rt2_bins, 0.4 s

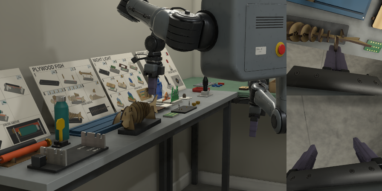R 324 -432 812, 9 -1 -100, 60 -80 6, 94. L 543 -22 1005, 6 3 -100, 46 -89 0, 5. Base. Camera -1063 1220 1321, 79 -59 -16, -60 -80 -1

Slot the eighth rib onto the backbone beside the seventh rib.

0 128 128 128 128 128 128 0 128 125 111 128 128 133 254 128 128 128
